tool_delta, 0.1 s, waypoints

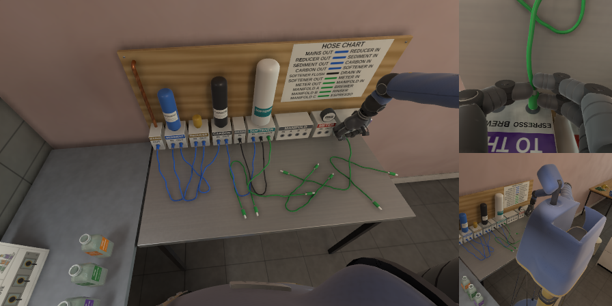R 591 801 748, -2 98 19, -100 0 -9, 1, tips 0 -14 159, 15 5 160, -15 13 160. Base. Head -9 51. Camera 890, 0 78 63, 100 1 0

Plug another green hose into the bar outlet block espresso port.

R488501500500500500499t500520486i500483489m500482489 B500500500 E504501
